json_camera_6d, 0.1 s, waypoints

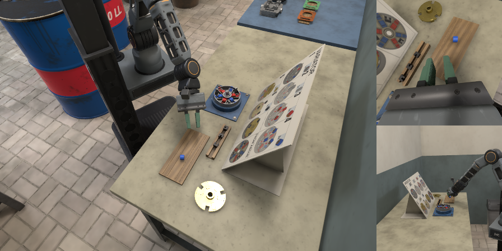R 18 -3 796, 12 99 0, -99 12 -4, 21. Base. Camera 706, -5 -61 -79
{"arm": {"position": [0.018, -0.003, 0.796], "rotation": [0.036, -0.007, -0.999, -0.993, 0.116, -0.036], "gripper": 0.021}, "base": [0.000, 0.000, 0.000]}

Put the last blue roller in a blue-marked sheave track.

{"arm": {"position": [-0.019, 0.028, 0.782], "rotation": [-0.033, -0.051, -0.998, -0.999, 0.041, 0.031], "gripper": 0.021}, "base": [0.000, 0.000, 0.000]}
